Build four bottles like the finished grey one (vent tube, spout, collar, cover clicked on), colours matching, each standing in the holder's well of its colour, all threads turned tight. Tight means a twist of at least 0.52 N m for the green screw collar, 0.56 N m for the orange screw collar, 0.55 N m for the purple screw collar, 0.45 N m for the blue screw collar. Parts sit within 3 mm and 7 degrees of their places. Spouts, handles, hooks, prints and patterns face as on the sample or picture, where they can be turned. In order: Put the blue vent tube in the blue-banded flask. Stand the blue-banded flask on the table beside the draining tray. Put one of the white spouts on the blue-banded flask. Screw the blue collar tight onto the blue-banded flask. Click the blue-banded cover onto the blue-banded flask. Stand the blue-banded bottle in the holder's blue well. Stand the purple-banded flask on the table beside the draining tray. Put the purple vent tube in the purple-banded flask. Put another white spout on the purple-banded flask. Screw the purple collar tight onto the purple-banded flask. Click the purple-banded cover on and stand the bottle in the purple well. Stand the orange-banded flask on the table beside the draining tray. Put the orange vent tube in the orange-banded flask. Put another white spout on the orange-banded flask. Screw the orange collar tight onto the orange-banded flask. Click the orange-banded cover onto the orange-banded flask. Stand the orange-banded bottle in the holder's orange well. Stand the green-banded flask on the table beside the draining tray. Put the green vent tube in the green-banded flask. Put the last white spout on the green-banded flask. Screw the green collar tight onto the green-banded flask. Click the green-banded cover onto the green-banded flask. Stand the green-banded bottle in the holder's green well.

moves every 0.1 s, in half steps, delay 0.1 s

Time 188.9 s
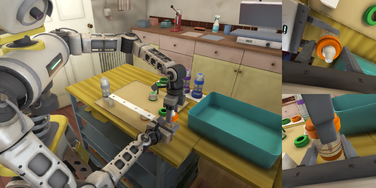C532 R536636406567519572573500432050e459613308 L534626403500600500546500589064e486556455

L500500500500394500500
L500500500500392500500
L500500500500392500500
L500500500500392500500
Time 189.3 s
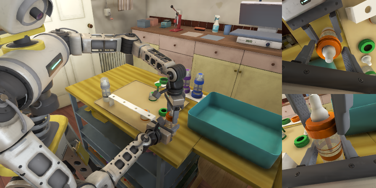C532 R536636406567519572573500432050e459613308 L534626403500600500482500598064e486556455

L500500500500390500500
L500500500500390500500
L502500499500392500500
L502500499500394500496
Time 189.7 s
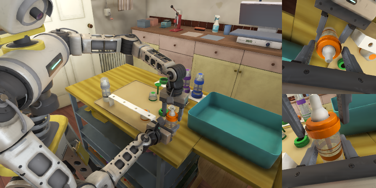C532 R536636406567519572573500432050e459613308 L534625403500600500411500546064e486557455

L500500500500408500500
L500500500500430500483e500498500
L500502500500458500500
hold
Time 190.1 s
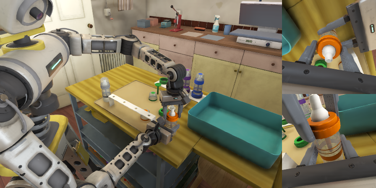C532 R536636406567519572573500432050e459613308 L534625403500600500401500487055e486558455

L500502500500520500500
L500502500500554500500
L500502500500582500500
L500502500500600500500
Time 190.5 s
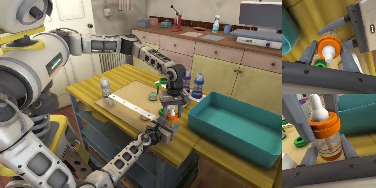C532 R536636406567519572573500432050e458613308 L534625403500600500401500486055e486558455

L500502500500606500500
L500502500500606500500
L500502500500592500500
L500502500500574500500
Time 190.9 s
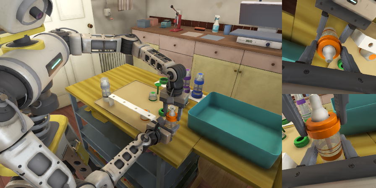C532 R536636406567519572573500432050e458613308 L534626403500600500422500562055e486557455

L500502500500562500500
L500502500500556500500
L501502502500550500500
L501502502500544500500
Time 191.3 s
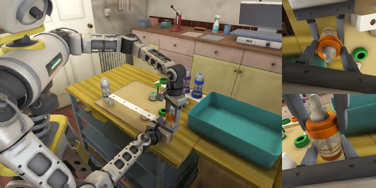C532 R536637405567519572573500432050e458613308 L534626402500600500460500592055e486557455

L501502502500538500500
L500502500500536500500
L498502501501534502500
L498502501501530502500
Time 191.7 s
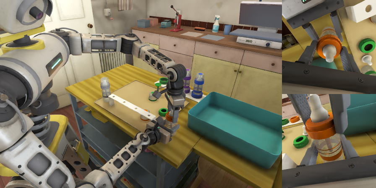C532 R537637405569519570571500430050e457613309 L534626403500600500485500599055e486557455

L499502503500520500500
hold
hold
L500502500500508500514
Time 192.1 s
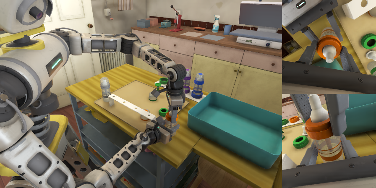C532 R537637406569519570571500430050e457614309 L534626402500600500496500600054e486557455

hold
hold
hold
L501496502
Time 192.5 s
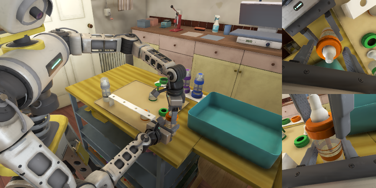C532 R536637406567519572573500432050e459613308 L534626402500600500498500600068e486557455

L501482502500500500500
L502462499
L501434497501498502500
L498416501
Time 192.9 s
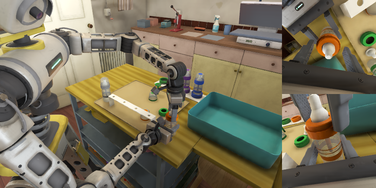C532 R536637406567519572573500432050e459613308 L534623403500600500499500600068e486555455

L492412509500492507500
L483426519499486514500
L470464536499484519500
L460506551498484520500e480498541
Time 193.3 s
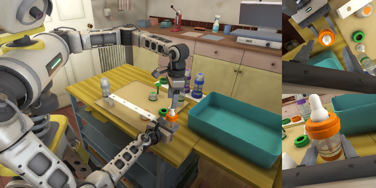C532 R536637406567519572573500432050e459613308 L532604405495600500493500600068e486547457

L453542559497480523500
L452560557495476524500
L453570555494474526500
L455572554494474526500
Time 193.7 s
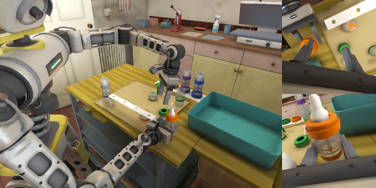C532 R536637405567519572573500432050e459613308 L523611416479598495479500598068e480550467

L456576551492476526500
L456576548491476524500
L463572544492480518500
L473562537494484513500
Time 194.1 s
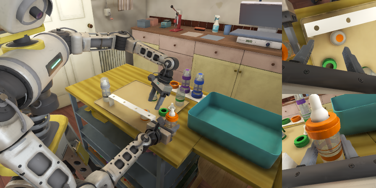C532 R536637405567519572573500432050e459613308 L513627427463592484461500592068e474559474

L481546523496490509500
L491532512499494505500
L496518505
hold
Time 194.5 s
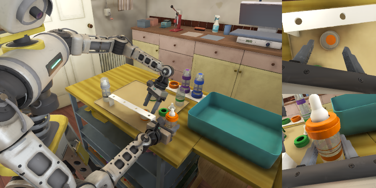C532 R536637405567519572573500432050e459613308 L508636432458588478453500588068e471564475

hold
hold
L496510498
L490522494
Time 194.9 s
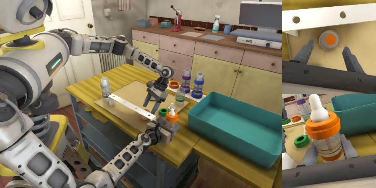C532 R537637405567519572573500432050e459613308 L508638433458588478453500588068e471565475

L483532491
L482534489
L486530492
L493520495
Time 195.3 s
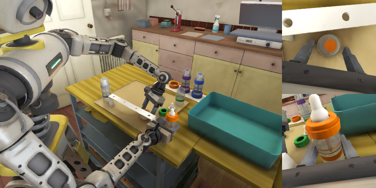C532 R537637405567519572573500432050e459613308 L505645431458588478453500588068e470567475

L496510498
hold
hold
L501500502498500501483
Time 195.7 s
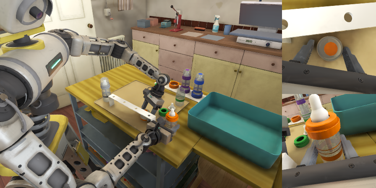C532 R537637405567519572573500432050e459613308 L504647430458588478453500588068e470569475

hold
L500500500500500500500
hold
L502500499500500500496
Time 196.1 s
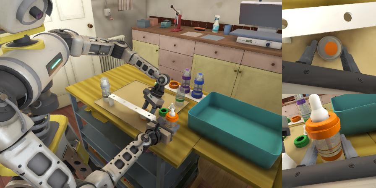C532 R537637405567519572573500432050e459613308 L504647431458588477453500588054e470569475

hold
hold
hold
L506492506
L511480512
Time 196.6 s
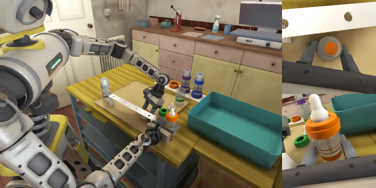C532 R537637405567519572573500432050e459613308 L504646431458588477453500588053e470569475

L516464516500496500500
L518450515500490500500
L525430507500480500500
L529418495500470500500
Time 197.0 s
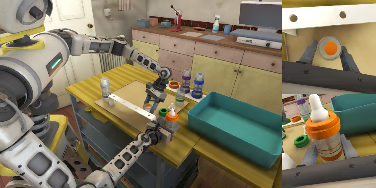C532 R537637405567519572573500432050e459613308 L508638434459588475448500586053e469565477

L535416480501466502500e504462507
L538424469501466502500e509466499
L540434456500466500500e512476493
L538442450500464500500e515480489
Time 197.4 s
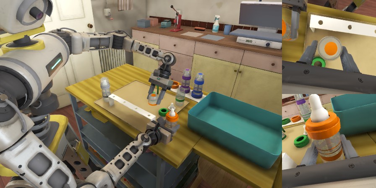C532 R537637405567519572573500432050e459613308 L515620429466588466429499570053e470558478

L540450445500464500500
L541456439498466501500
L545460430497466499500
L547464429500466500500
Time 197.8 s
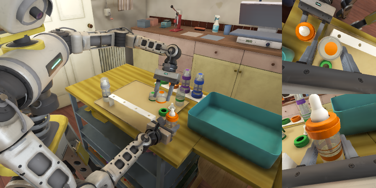C532 R537637405567519572573500432050e459613308 L524610416476588458413499549053e474554475

L544480433500470500500
L538496441500476500500
L525512463499484498500
L512520481501490497500
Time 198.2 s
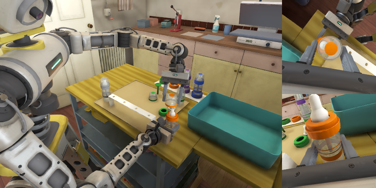C532 R537637405567519572573500432050e459613308 L532606403484588454405499531053e480553467

L504516495
hold
hold
hold
L501516502
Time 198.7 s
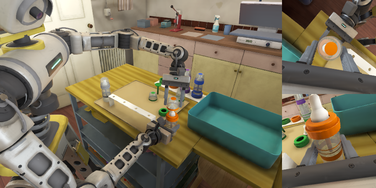C532 R537637405567519572573500432050e459613308 L533609401487588454404500528053e480554466

L501532502
L500542500
L502542499498500501490
L500534500
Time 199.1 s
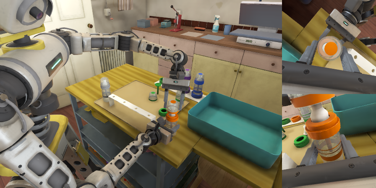C532 R537637405567519572573500432050e459613308 L533614402487588454404500528053e480557465

L500524500
L500518500
L501516497
L498518497
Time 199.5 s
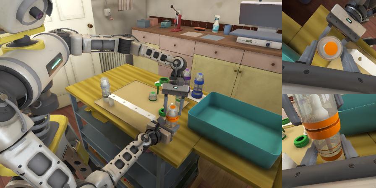C532 R537637405567519572573500432050e459613308 L534620402487587453404500528054e480560464

L498522497
L497528495
L497532495503500501500
L497532495
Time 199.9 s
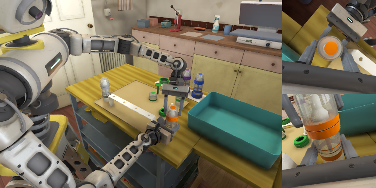C532 R537637405567519572573500432050e458613308 L534621401487587453404501528055e480561464

hold
L497526495
hold
L497522495
L499512498
L498500501
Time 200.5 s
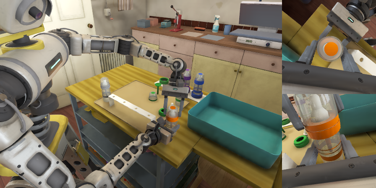C532 R537636405567519572573500431050e458613308 L534622401487587453404500528055e481561464

L498494501
L499492503
L501490502
hold
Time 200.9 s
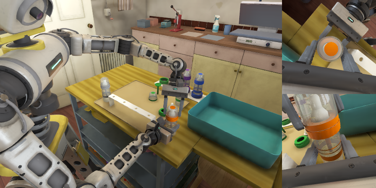C532 R536636406567518572573500432050e458613308 L533621402487588454404500528055e480561464

hold
L500494500
R500500500500500500500
hold
hold
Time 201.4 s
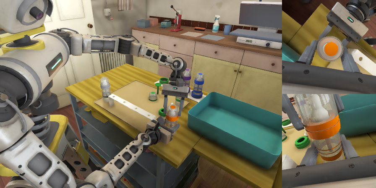C532 R537636406567518572573501432050e458613308 L534621402487588454404500528055e480560464

hold
R500500500500500500500
hold
hold
hold
R500500500
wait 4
R500500500500500500522
hold
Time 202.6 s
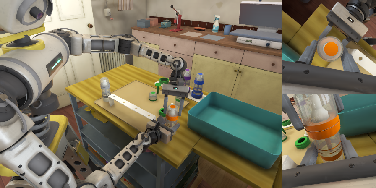C532 R537635406567518572573501432050e459613308 L534620402487588454404500528055e480560464

hold
hold
R494500494
R484504479497500499500
R470504464 L500492500500498500500
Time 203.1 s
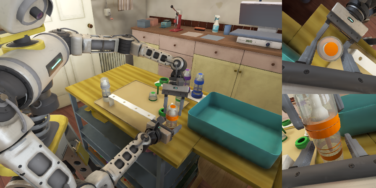C532 R536635405567518572573501432072e458613308 L534620402486588454404500528055e480560464

R458498455 L500474500500494500500
R457494453 L501454509500488500500
R467494463 L501440525500476500500
R481496479 L501440541500468500500
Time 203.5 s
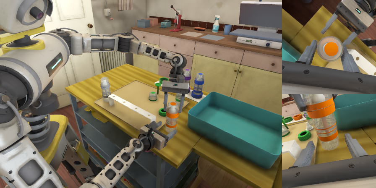C532 R528635396567519572573500432072e453613297 L534615402489588453403500523055e480558467

L501454557500464500500
R499500498 L498472565498462501500
L497484566498462501500
L497490564500462500500
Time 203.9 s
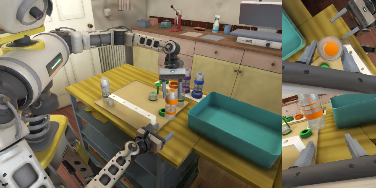C532 R526635394567519572573500432072e451613294 L534605414501588452400500497055e471553478

L499496563500462500500
L499500563501462502500
L498502561501462502500
L500502560502462499500
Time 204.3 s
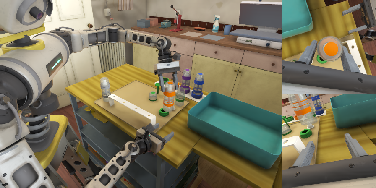C532 R526635394567519572573500432072e451613294 L533604427514588454405499469055e462551486

L502502559500462500500
L503502558500462500500
L505502557500462500500
L505502557500462500500e470492515
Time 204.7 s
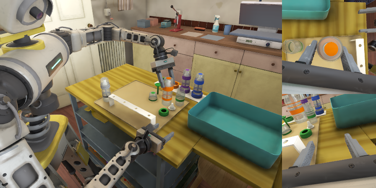C532 R526635394567519572573500432072e451613294 L534605440527588460417500444055e453551492

L507502556500462500500e473492513
L507502556502462499500e476492511
L510502557502462499500
L512502558500462500500
